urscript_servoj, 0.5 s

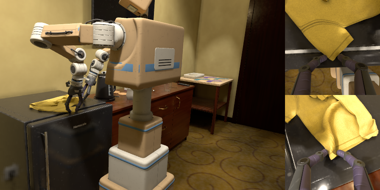R joints 90 0 -121 68 -36 8 -173, 475 3 874, 15 38 -91, 92 -38 0, 23, tips 0 -20 146, 0 19 147. L joints 91 23 -118 120 -66 -26 -86, 330 193 863, 21 0 -98, -1 -100 0, 27, tips 0 22 146, 0 -22 147. Torso joints 550. Base. Camera -649 954 1232, 55 -81 -22, -82 -57 5
servoj([1.5667, 0.0053, -2.1149, 1.1841, -0.6276, 0.1438, -3.0209]) # right
rq_move(209) # right
set_thumb([0.000, -0.020, 0.146]) # right
set_index([0.000, 0.019, 0.147]) # right
servoj([1.5823, 0.4012, -2.0632, 2.0983, -1.1509, -0.4504, -1.4984]) # left
rq_move(200) # left
set_thumb([0.000, 0.022, 0.146]) # left
set_index([0.000, -0.022, 0.147]) # left
set_torso([0.550])
set_base([0.000, 0.000, 0.0000])

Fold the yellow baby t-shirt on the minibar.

rq_move(242) # right
set_thumb([0.000, -0.012, 0.146]) # right
set_index([0.000, 0.010, 0.147]) # right
servoj([1.5774, 0.3983, -2.0673, 2.0912, -1.1515, -0.4532, -1.5013]) # left
rq_move(236) # left
set_thumb([0.000, 0.012, 0.146]) # left
set_index([0.000, -0.013, 0.147]) # left
